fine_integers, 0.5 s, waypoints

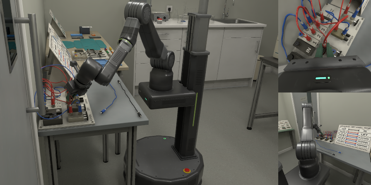R 618 282 82, 37 -53 -76, -82 -58 0, 11. Base. Camera 650 1490 590, -27 -89 -38, -96 28 4
61824,28188,8206,23865,-12330,8730,1145,0,0,0

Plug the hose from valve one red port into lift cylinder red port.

61849,28211,7059,23868,-12323,8732,43,-3,6,2
